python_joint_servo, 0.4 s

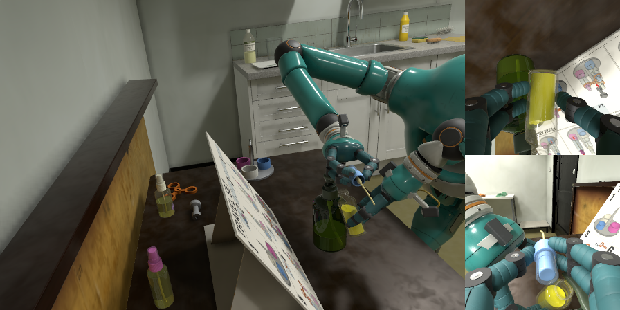R joints -37 142 58 130 -43 -35 -127, 500 1 195, 55 83 -9, 83 -55 4, 14, tips 0 -15 144, 12 14 145, -12 17 146. L joints 100 63 -56 127 -115 66 108, 515 15 106, 44 -50 -75, 89 38 26, 28, tips 0 23 144, 12 -22 146, -12 -22 146. Torso joints 315. Base. Camera 1008 403 527, -45 -80 -39, -84 53 -11
right.servo_j([-0.646, 2.482, 1.014, 2.271, -0.750, -0.608, -2.221])
right.gripper.move(0.014)
right.move_thumb(0.000, -0.015, 0.144)
right.move_index(0.012, 0.014, 0.145)
right.move_middle(-0.012, 0.017, 0.146)
left.servo_j([1.747, 1.098, -0.977, 2.213, -2.014, 1.151, 1.880])
left.gripper.move(0.028)
left.move_thumb(0.000, 0.023, 0.144)
left.move_index(0.012, -0.022, 0.146)
left.move_middle(-0.012, -0.022, 0.146)
torso.move(0.315)
base.move(0.000, 0.000, 0.000)

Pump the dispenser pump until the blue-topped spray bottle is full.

right.servo_j([-0.671, 2.478, 1.033, 2.268, -0.755, -0.602, -2.213])
right.gripper.move(0.000)
right.move_thumb(0.000, 0.010, 0.131)
right.move_index(0.012, -0.007, 0.135)
right.move_middle(-0.012, -0.005, 0.136)
left.servo_j([1.746, 1.097, -0.978, 2.212, -2.015, 1.150, 1.879])
left.gripper.move(0.013)
left.move_thumb(0.000, -0.008, 0.129)
left.move_index(0.012, 0.003, 0.136)
left.move_middle(-0.012, 0.004, 0.136)
